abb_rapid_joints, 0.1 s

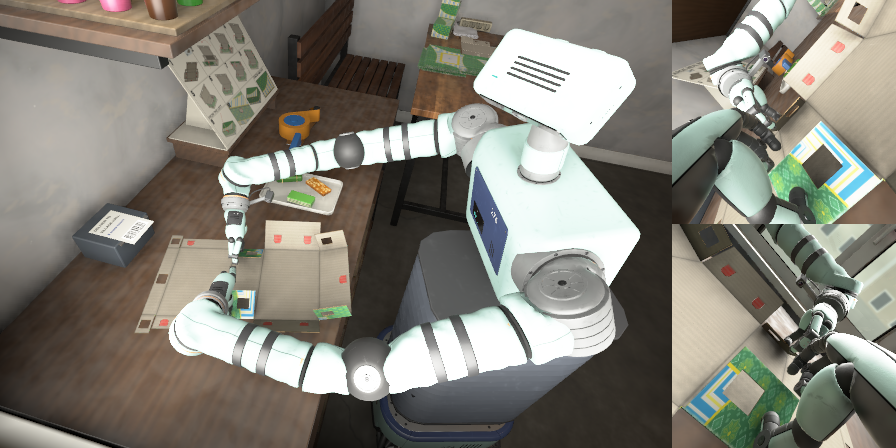R joints 77 28 -44 42 138 -83 -56, 649 -51 23, 0 34 -94, 0 94 34, 28, tips 13 11 90, 13 68 92, 5 36 62. L joints 75 24 -31 40 128 -89 -53, 649 50 21, 0 -34 -94, 1 94 -34, 28, tips 13 -11 90, 13 -67 92, 5 -37 63. Torso joints 156. Base. Camera 485 507 725, -7 -70 -71, -100 2 8
T_ROB_R: MoveAbsJ [77.2,28.5,-44.1,41.8,138.1,-82.8,-55.7], vmax, fine, tool0;
T_ROB_R: g_MoveTo 28.5;
T_ROB_R: Set_thumb [12.6,10.9,90.5];
T_ROB_R: Set_index [12.9,67.6,91.9];
T_ROB_R: Set_middle [5.4,36.3,62.1];
T_ROB_L: MoveAbsJ [74.8,24.2,-30.8,40.4,127.9,-89.3,-52.9], vmax, fine, tool0;
T_ROB_L: g_MoveTo 28.3;
T_ROB_L: Set_thumb [13.3,-11.0,90.5];
T_ROB_L: Set_index [13.3,-67.1,91.6];
T_ROB_L: Set_middle [5.4,-36.5,62.6];
Set_torso [156.1];
Set_base [0.0,0.0,0.0];

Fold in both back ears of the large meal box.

T_ROB_R: MoveAbsJ [77.0,26.9,-44.0,39.7,137.4,-82.3,-57.4], vmax, fine, tool0;
T_ROB_R: g_MoveTo 28.1;
T_ROB_R: Set_thumb [13.7,10.9,90.4];
T_ROB_R: Set_index [12.4,68.1,91.2];
T_ROB_R: Set_middle [4.7,36.3,62.1];
T_ROB_L: MoveAbsJ [74.7,23.0,-30.8,38.6,127.1,-88.5,-54.6], vmax, fine, tool0;
T_ROB_L: g_MoveTo 27.9;
T_ROB_L: Set_thumb [12.5,-10.9,90.5];
T_ROB_L: Set_index [13.2,-66.6,91.3];
T_ROB_L: Set_middle [5.6,-36.6,62.1];
Set_base [0.0,-0.1,0.0];
